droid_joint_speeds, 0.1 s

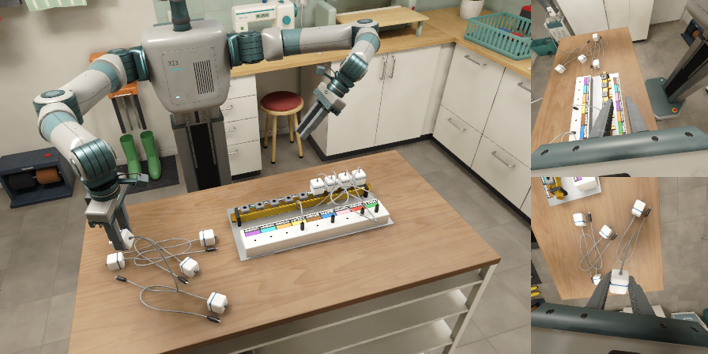R joints 98 23 -93 49 -84 102 -45, 764 -270 259, -12 -5 -99, 94 -33 -9, 39. L joints 106 79 -103 118 -53 68 -59, 468 308 269, -1 -64 -77, -100 1 0, 29. Torso joints 770. Base. Camera 1502 -71 949, -77 18 -62, 27 96 -5

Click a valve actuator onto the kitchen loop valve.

[0.22, -0.16, 0.28, -0.38, 0.26, 0.15, -0.44, 0.77, 0.00, 0.00, 0.00, 0.01, 0.00, 0.00, 0.01, 0.78, 0.000, 0.000, 0.000, 0.00]
